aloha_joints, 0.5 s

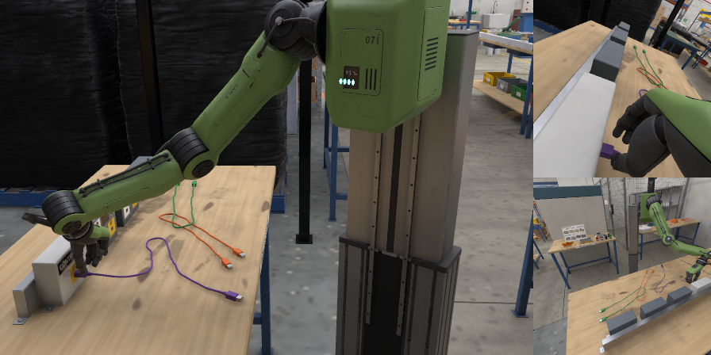R joints 19 34 56 -105 141, 363 -553 65, 4 -19 -98, -93 -37 3, 20, tips 13 30 124, 25 65 126, 6 64 125, -10 42 57. Torso joints 912. Base. Camera 923 391 645, -75 -57 -35, -60 80 -2
[0.334, 0.600, 0.984, -1.828, 2.470, 0.21, 0.013, 0.030, 0.124, 0.025, 0.065, 0.126, 0.006, 0.064, 0.125, -0.010, 0.042, 0.057, 0.912, 0.000, 0.000, 0.000]

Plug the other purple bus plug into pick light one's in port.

[0.028, 0.629, 1.539, -1.962, 2.413, 0.33, 0.015, 0.023, 0.124, 0.024, 0.070, 0.125, 0.006, 0.070, 0.125, -0.010, 0.040, 0.066, 0.912, 0.000, 0.000, 0.000]
